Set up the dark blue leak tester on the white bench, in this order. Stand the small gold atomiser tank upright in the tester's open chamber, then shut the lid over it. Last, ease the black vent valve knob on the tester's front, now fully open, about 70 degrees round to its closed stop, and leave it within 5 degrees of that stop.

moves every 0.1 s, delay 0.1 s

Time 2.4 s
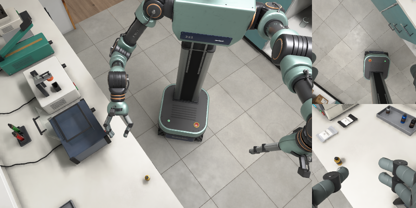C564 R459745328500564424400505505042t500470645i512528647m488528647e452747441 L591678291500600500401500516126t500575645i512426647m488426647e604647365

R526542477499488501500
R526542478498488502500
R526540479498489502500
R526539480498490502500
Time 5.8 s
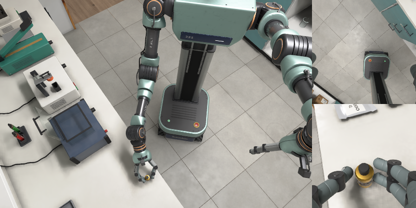C564 R488796291522562424404500472024t500478646i512519647m488519647e489751414 L592678291500600501401500516126t500575645i512426647m488426647e604647365

Rt500501500i500494500m500499500
Ri500494499m500499499
Rt500503499i500498499m500496499
Rt500511497i500496498m500492498
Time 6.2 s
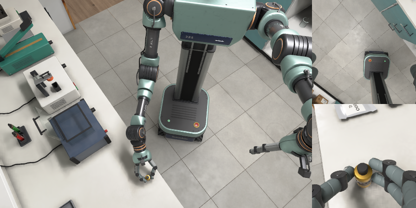C564 R488796291522562424404500472021t500478646i512514647m488518647e489751414 L592678291500600501401500516126t500575645i512426647m488426647e604647365

Rt500517494i500492496m500488496
Rt500519492i500488495m500486495
hold
R500495501m500485495
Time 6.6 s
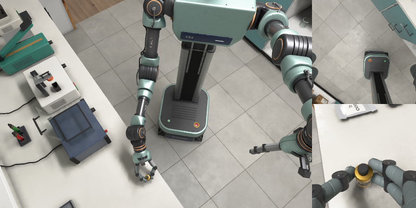C564 R488796291522562425404500472017t500481646i512514646m488517647e489751414 L592678291500600501401500516126t500575645i512426647m488426647e604647365

R500489501
R500482501m500485494
R500476502
R500474502
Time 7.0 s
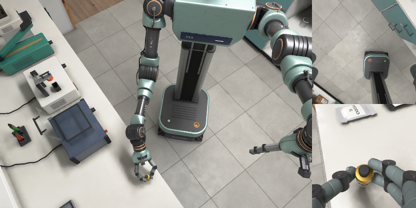C564 R488792291522562425404500472016t500482645i512514646m488517647e489751414 L592679291500600501401500516126t500575645i512426647m488426647e604647365

R501479501
R501487501
R500493501
hold
